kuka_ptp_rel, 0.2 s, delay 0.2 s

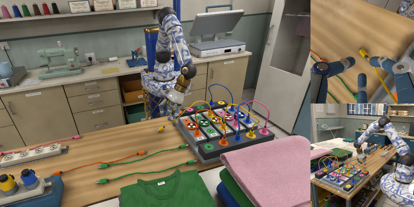R joints 12 36 12 104 -45 52 -56, 510 -137 95, -4 -45 -89, 6 89 -45, 32, tips 0 -24 147, 21 12 146, -21 12 146. Torso joints 586. Base. Camera 1278 -381 612, -85 21 -48, 27 96 -7

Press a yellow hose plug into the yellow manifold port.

PTP_REL {A1 -0.91, A2 2.92, A3 -1.61, A4 -0.52, A5 -2.27, A6 -1.41, A7 2.33}
GRIP(32.2)
